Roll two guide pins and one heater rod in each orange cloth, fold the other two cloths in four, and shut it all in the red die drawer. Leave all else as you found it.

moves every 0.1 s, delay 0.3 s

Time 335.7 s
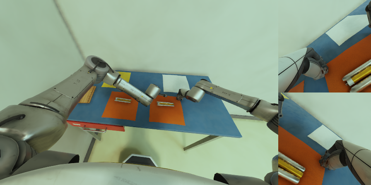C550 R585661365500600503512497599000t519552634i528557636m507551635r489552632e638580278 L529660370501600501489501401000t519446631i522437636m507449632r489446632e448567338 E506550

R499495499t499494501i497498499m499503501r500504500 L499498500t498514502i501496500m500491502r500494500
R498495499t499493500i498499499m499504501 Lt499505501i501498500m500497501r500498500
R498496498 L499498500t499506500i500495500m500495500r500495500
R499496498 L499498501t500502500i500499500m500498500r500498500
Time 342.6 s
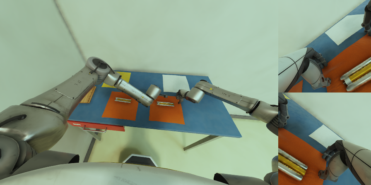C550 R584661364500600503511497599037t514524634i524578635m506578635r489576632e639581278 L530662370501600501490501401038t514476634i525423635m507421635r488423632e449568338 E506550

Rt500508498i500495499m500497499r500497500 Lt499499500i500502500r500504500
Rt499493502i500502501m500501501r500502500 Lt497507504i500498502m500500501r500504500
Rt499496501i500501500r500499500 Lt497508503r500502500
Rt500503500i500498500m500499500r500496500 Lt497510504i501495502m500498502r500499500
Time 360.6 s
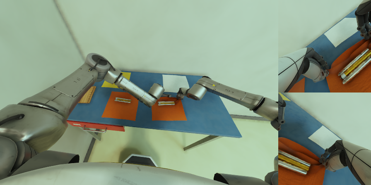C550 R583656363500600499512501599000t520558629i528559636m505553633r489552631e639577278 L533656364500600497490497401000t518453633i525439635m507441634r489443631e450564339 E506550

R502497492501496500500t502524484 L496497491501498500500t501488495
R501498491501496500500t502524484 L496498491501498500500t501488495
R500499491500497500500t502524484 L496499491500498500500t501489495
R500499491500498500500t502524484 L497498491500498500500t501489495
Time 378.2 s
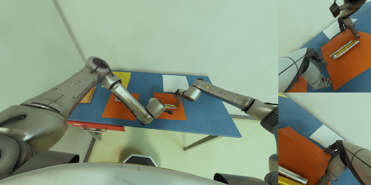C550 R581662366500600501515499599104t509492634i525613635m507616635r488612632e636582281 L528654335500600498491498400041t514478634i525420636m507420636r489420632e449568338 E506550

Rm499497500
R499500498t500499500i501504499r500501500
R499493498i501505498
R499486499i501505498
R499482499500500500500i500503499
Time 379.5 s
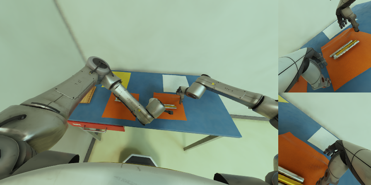C550 R582652363500600500514500599088t510499634i525602636m506604635r488605632e639576279 L528654334500600498491498400041t514478634i525420636m507420636r489420632e449568338 E506550

R501499477499499500500t502511500i500489500m500489500r500489500
R500500477t502511500i500489500m500489500r500489500
R501501477t501509500i500489500m500495500r500495500
R500501476t500502500i500494500m500495500r500495500
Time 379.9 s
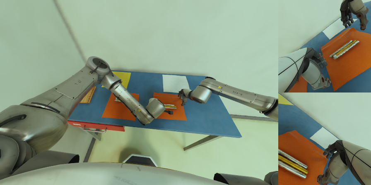C550 R583650353500600501511499599064t512512634i525594636m506590635r488591632e644573273 L528654334500600498491498400041t514478634i525420636m507420636r489420632e449568338 E506550

R500502476t500501500i500495500r500496500 Lr500501500
R500503477t500501500m500499500 L499501497
R500503478t501515497i500491498m500496499 L500502495t500499500i500501500m500501500
R500504479t500501500i500498500m500499500 L501503494
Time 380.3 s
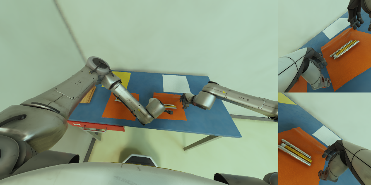C550 R583650344500600500510500599042t514523634i525581635m506581635r488582632e647571267 L528654335500600498491498400041t514478634i525420636m507420636r489420632e449568338 E506550

R500504481t500505499i500496499m500497499 L501503494r500501500
R500505484t499494502i500503501m501501501 L501503495i500501500
R499506486t499496501 L501503495m500501500
R499508489 L501503494t500499500i500501500
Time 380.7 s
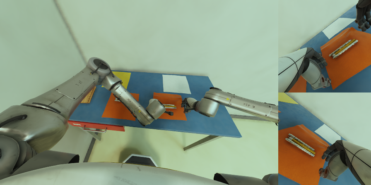C550 R584652334500600500510500599029t515530633i525575634m506577635r488578632e649571262 L528655333500600498491498400040t514477634i525421636m507421636r489421632e450569338 E506550

R499509491 L501503494
R498506495
L499500498
R499499499
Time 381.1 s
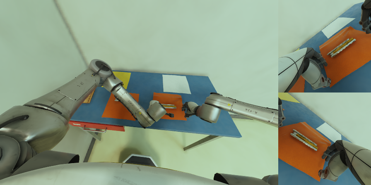C550 R584655329500600500510500599037t514524634i525577635m507578636r488578632e650571258 L529656331500600498491498400039t514477634i525422636m507422636r489421632e451571337 E506550

hold
R499499499 L499500499
R499503499501499499500 L499503500
R500507499 L499507500501500499500
R501508499501499500500 L499508500502500499500
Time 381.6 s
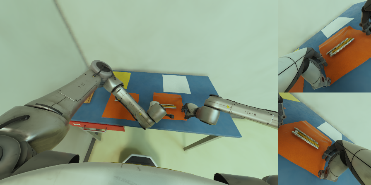C550 R584657328500600500510500599038t514524634i525578635m507578636r488578632e650573258 L529657330500600498491498400038t514476634i525422636m507422636r489421632e452572337 E506550

R500506499501500500500 L499507500
R500505499 L499505499e504502499
R499504499 L499504499
R499503499 L499503499
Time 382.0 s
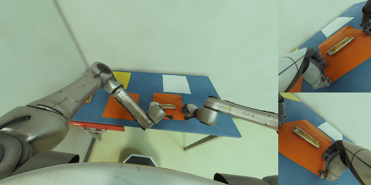C550 R584660328500600501509499600038t514524634i525578635m507578636r488578632e650574257 L530660331501600499491499400038t514476634i525422636m507422636r489421632e452574337 E506550

R499502499 L499503499500499500500
hold
Rm499500500 L499501499500500500500
hold
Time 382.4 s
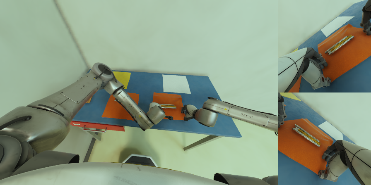C550 R585661328500600501509499600038t514524634i525578635m507578636r488578632e649575257 L530662331501600500491500400038t514476634i525422636m507422636r489421632e452575336 E506550

hold
Rt500502500i500499500m500499500r500497500 L499500500t500499500i500501500m500501500r500503500
R499501500t500508499i500496499m500498499r500494500 Lt500494499i500504499m500503499r500507500
Rt501513498i500493499m500496499 L499500501t501488498i500507499m500504499
R499501501t501514497i500492499m500496499 L499500501t501486497i499508498m500505499
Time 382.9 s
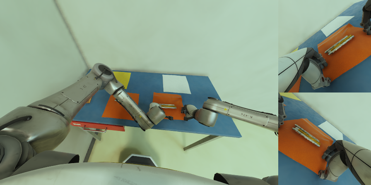C550 R585662328500600501509499600038t514524634i525578635m506577635r488578632e649575258 L530662331500600500491500400038t514476634i525422636m507422636r489421632e453575336 E506550

Rt500511497m500496499r500498500 L499500501t501489497i499506499r500503500
R498499500t500507498i499495499m500496499r500497500 Lt500492498i500505499m500504499r500503500
R498499500t499504499m500496500r500496500 L499499500t499496500r500503500
Rt499503500i500497499 L499499501t499500501i500501500m500502500r500503500
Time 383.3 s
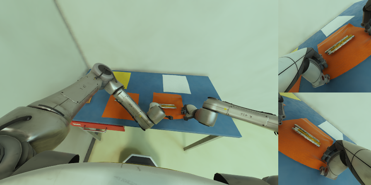C550 R585662328500600501509499600018t517537631i525570634m506573634r488572632e649576258 L530662332500600500491500400018t517463632i524431634m507428634r489429632e452575336 E506550

R499499501t499502500i500497500m500498500r500497500 Lt498509503i500497502m500500501r500500499
Rt499503500i500497500m500498500 L499498501t499506503i500499502m500502502r500501500
R499499501t499503500m500498500r500498500 Lm500503501
Rt499503500i500497500m500497500r500498500 L499499500t500498500m499500500r500503500
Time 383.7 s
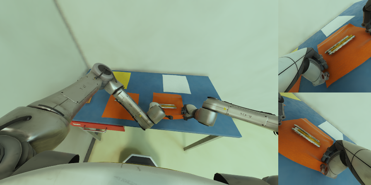C550 R584662329500600501509499600010t517541631i524566633m506569634r488568632e649576258 L530662332501600500491500400013t517460632i524433634m507430634r489432632e452575336 E506550

R500499500t499503500m500497500r500497500 L499500501t501491498i500505499m500502499r500505500
R500499500t499503500i500497500m500497500r500497500 Lt501485496i499508498m500504499
Rt499503499i500497499m500497500r500497500 L499499500t501487496
R499499500t499503499i500497499m500497500r500497500 Lt500492497m500503499r500502500
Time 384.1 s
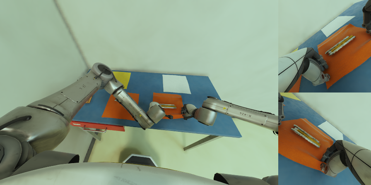C550 R584662329500600501509499600004t518544631i524563634m506566634r488566632e649576258 L530662333501600500491500400017t516465634i524432635m506432635r489433631e452575336 E506550

Rt499503499i500496499m500497500r500497500 Lt498511503i501496501m500500501r500498500
Rt499503500i500497500 Li501496502
Rt499502500 Lr500497500
Rt499503500r500498500
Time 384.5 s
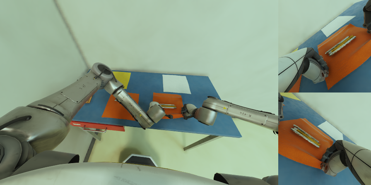C550 R585662330500600501509499600000t518546631i524562634m506563634r488562632e649576258 L530662333501600500491500400000t518452630i524439634m507436634r489437631e452575336 E506550

R499499499t500505499i499495499m500498500
Rt500506498r500498500
Rt500506497i499494498m500497499r500498500
Rt500507497i499493498m500497499
Rt500507498
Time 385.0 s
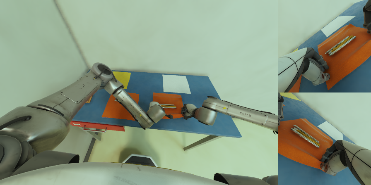C550 R585662330500600501509499600000t518546632i524561635m506561634r488559632e649576258 L530662333501600500491500400013t516464634i525435636m507435635r489434631e452575336 E506550

Rt500507498
Rt500507498
Rt500508497r500499500
Rt500508497 L499499499
R499498500t500508497 L499495499
R499497501t500508497 L499492499t500502500i500498500m500498500r500498500
R499496502t500508497 L499493499t499505500i500494500m500495500r500495500
R499496502t500508497 Lt499508500i500491500m500491500r500492500
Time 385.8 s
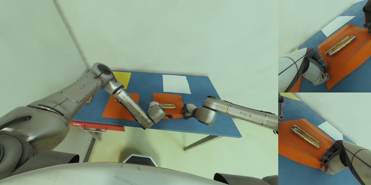C550 R585661330500600501509499600000t518546632i524561635m506559634r488557632e649576258 L530662333501600500491500400013t516464634i525435636m507435635r489434631e452575336 E506550

R499495501t500508497 L499498498t498510500i500489500m500489500r500490500
R499495501t500508497 Lt498511500i500489500m500489500r500489500
R499495501t500508497 L500499497t499509500i500492500m500492500r500491500
R499496502t500508497 L500499496m500495500
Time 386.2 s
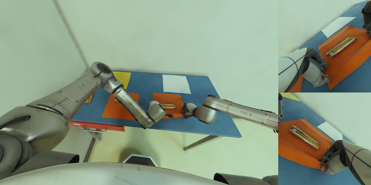C550 R585660331500600501509499600000t518546632i524561635m506559634r488556632e649575259 L530660333500600500491500400025t515470634i525428636m507429635r489428631e451573337 E506550

R499496502t500508497
R499496501t500508497
R499495501t500508497
R499495501t500508497
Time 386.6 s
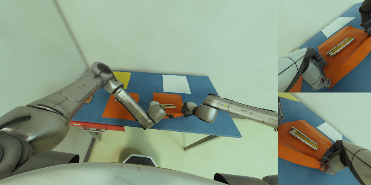C550 R585659332500600501509499600000t518546632i524561635m506559634r488556632e649574259 L530659332501600500491500400045t514480634i525419636m507418635r489418631e452574337 E506550

R499496501t500508497
R499496501t500508497
R499497501t500508497
Rt500508497
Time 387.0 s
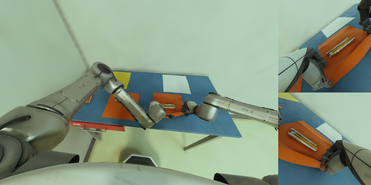C550 R585657333500600501509499600000t518546632i524561635m506559634r488556632e649573260 L530659332501600500491500400046t514480634i525419636m507418635r489418631e452574337 E506550

Rt500508497
Rt500508497
Rt500508497
Rt500508497 L499501499e503498500
Rt500508497 L500502499
Rt500508497 L500503499
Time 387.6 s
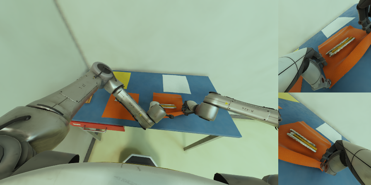C550 R585657333500600501509499600000t518546632i524561635m506559634r488556632e649573260 L530659332501600500491500400046t514480634i525419636m507418635r489418631e452574337 E506550

Rt500508497 L500503499
Rt500508497 L500503499
Rt500508497 L500503499
Rt500508497 L500503498
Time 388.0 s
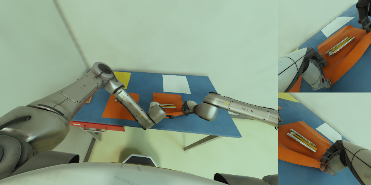C550 R585657333500600501509499600000t518546632i524561635m506559634r488556632e649573260 L530661332500600500491500400046t514480634i525419636m507418635r489418631e453574336 E506550

Rt500508497 L500502498
Rt500508497 L500502498
Rt500508497
Rt500508497
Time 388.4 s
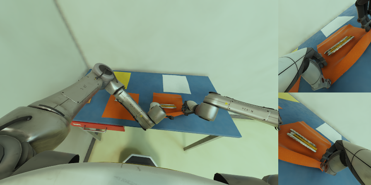C550 R585657333500600501509499600000t518546632i524561635m506559634r488556632e649573260 L531662332501600500491500400046t514480634i524419636m507418635r489418631e453575336 E506550

Rt500508497
Rt500508497 Lt500498500i501501499m500502500r500502500
Rt500508497 L499502499t500496500i500503500m500501500r500505500
Rt500508497 L499501500t501490499i500506499m500502500r500506500
Rt500508497 Lt501485497i499508499m500503499r500505500
Rt500508497 Lt501487498i499507499m500504500r500504500
Rt500508497 Lt500492499i500505500m500504500r500504500
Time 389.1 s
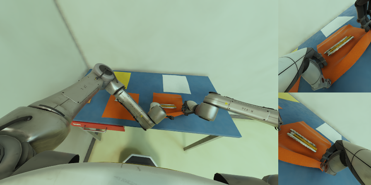C550 R585657333500600501509499600000t518546632i524561635m506559634r488556632e649573260 L531662332501600500491500400044t514479634i525420635m507419635r489419631e453575336 E506550

Rt500508497 Lt499499500r500504500
Rt500508497 L499500499t499501501m500502500r500504500
Rt500508497 Lt499502501m500502500r500504500
Rt500508497 L499500500t499501501i500501500
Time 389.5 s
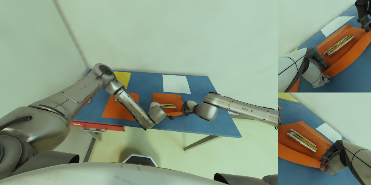C550 R585657333500600501509499600000t518546632i524561635m506559634r488556632e649573260 L531662332501600500491500400024t516465632i524427635m507423634r489425631e453575336 E506550

Rt500508497 Lt499501500i500501500r500502500
Rt500508497 L499500500t499499500i500502500m500502500r500502500
Rt500508497 L499500500t500494499i500504499m500503500
Rt500508497 L498500501t500492498i500505499m500503500
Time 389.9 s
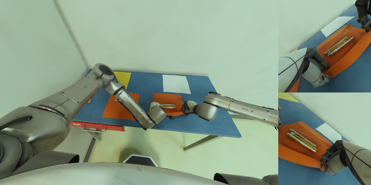C550 R585657333500600501509499600000t518546632i524561635m506559634r488556632e649573260 L531662332501600500491500400023t516467633i524429635m507426634r489430631e453575336 E506550

Rt500508497 Lt500491498i500506499m500503500r500501500
Rt500508497 L499499500t500493498i500505499m500503500r500502500
Rt500508497 Lt499495499m500503500
Rt500508497 Lt499496499i499503499r500503500
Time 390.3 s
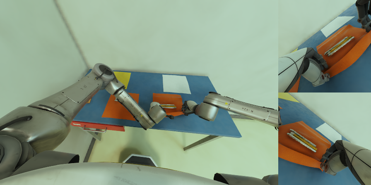C550 R585657333500600501509499600000t518546632i524561635m506559634r488556632e649573260 L531662333501600500491500400016t517462632i524432634m507429634r489432631e453575336 E506550

Rt500508497 L499499500t499497500m500503500
Rt500508497 Lt499498500i500503500r500502500
Rt500508497 L499499501t499498499m500502499r500502500
Rt500508497 Lt499497499i500503500m500503499r500502500
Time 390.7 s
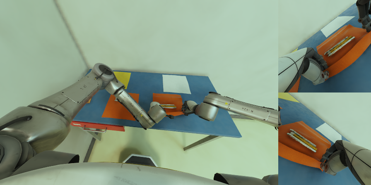C550 R585657333500600501509499600000t518546632i524561635m506559634r488556632e649573260 L531662333501600500491500400005t518456631i524437633m507432634r489434631e453575336 E506550

Rt500508497 Lt499496499i500503500r500502500
Rt500508497 Lt499497499
Rt500508497 Lt499496499i500503499m500501500r500502500
Rt500508497 Lt499497499r500502500
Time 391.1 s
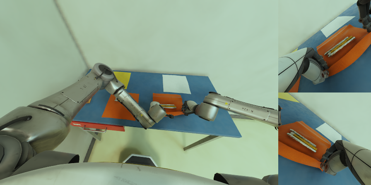C550 R585657333500600501509499600000t518546632i524561635m506559634r488556632e649573260 L531662334501600500491500400001t518455631i524439634m506436633r489438631e453575336 E506550

Rt500508497 Lt499499500i499502500m500500501
Rt500508497 Lt499501501i500501500
Rt500508497 L499499500t499501501
Rt500508497 Lt500495499i500504499m500502500r500501500
Rt500508497 Lt500493498i499505499m500503500
Rt500508497 Lt500493497m500503499r500502500
Rt500508497 Lt500493497i499506498r500502500
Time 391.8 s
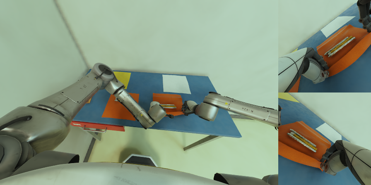C550 R585657333500600501509499600000t518546632i524561635m506559634r488556632e649573260 L531662334501600500491500400001t518456632i525440634m507436634r489440631e453575336 E506550

Rt500508497 Lt500492497m500502499
Rt500508497 Lt500492498
Rt500508497 Lt500492497m500501500
Rt500508497 Lt500492497
Rt500508497 L499499499t500492497r500501500
R500497502t500508497 L499496501t500492497
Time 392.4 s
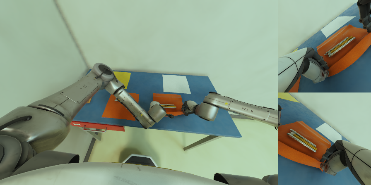C550 R585657333500600501509499600000t518546632i524561635m506559634r488556632e649573260 L531662334501600500491500400000t518454632i525440635m507440633r489442631e453575336 E506550

R501496505499501500500t500508497 L498492504499500500500t500492497
R501494507t500508497 L498491505499501500500t500492497
R500494506499500500500t500508497 L499491506499501500500t500492497
R500494506t500508497 L499491506t500492497e499489503
R499494506t500508497 L499491506t500492497
R499495506t500508497 L500491506t500492497
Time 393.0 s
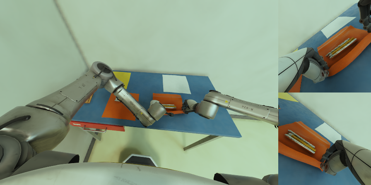C550 R585656335500600500510500599000t518546632i524561635m506559634r488556632e649572261 L531660335500600499491499400000t518454632i525440635m507440633r489443631e452573337 E506550

R500495506t500508497 L500492507t500492497
R500496507t500508497 L499493508t500492497
R500496507t500508497 L499494508t500492497
R499497507t500508497 L500494508t500492497
